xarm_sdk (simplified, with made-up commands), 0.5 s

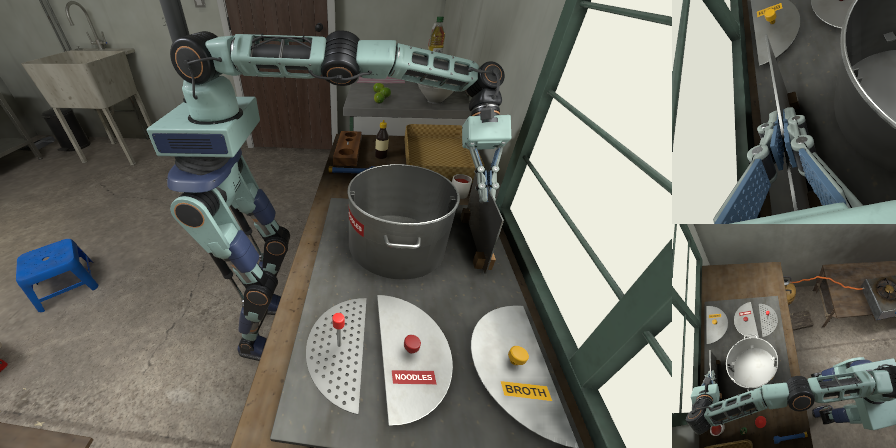R 745 -204 160, 3 -69 -73, -100 2 -5, 3. Base. Camera 452 -864 587, -8 78 -63, 100 8 -3
arm.set_servo_cartesian([744.9, -204.2, 160.1, -175.8, -43.1, -93.9])
arm.set_gripper_position(16)
base.move(0.0, 0.0, 0.0)

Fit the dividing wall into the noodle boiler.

arm.set_servo_cartesian([747.5, -204.2, 195.4, -175.6, -43.3, -92.4])
arm.set_gripper_position(0)
